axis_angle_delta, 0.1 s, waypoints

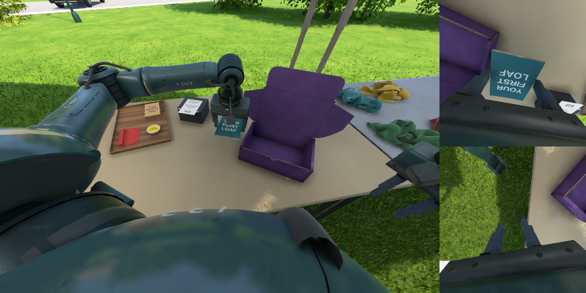R 358 -234 163, 0 0 -100, 65 76 0, 36. L 483 179 116, 21 4 -98, -19 98 0, 90. Base. Head 26 49. Camera 100 34 466, 59 29 -75, 44 -90 0

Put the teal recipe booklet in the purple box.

right position: 0.0 0.0 0.0
left position: 0.4 -5.9 0.1; rotation: -0.25 -0.09 -0.96 0.4; gripper: 8.8
base: 0.0 0.0 0.0
head: -0.5 0.0
